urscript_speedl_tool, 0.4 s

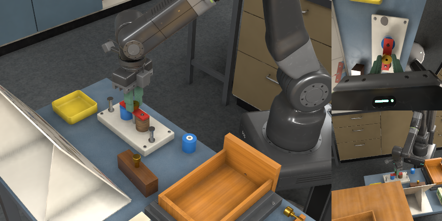R -77 701 916, 0 100 0, 58 0 81, 27. Camera 1641, 1 62 78, 100 -1 0

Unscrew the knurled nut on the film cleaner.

speedl(in_tool([0.000, 0.001, 0.000, 0.00, 0.00, -1.27]), a=5)
rq_move(220)
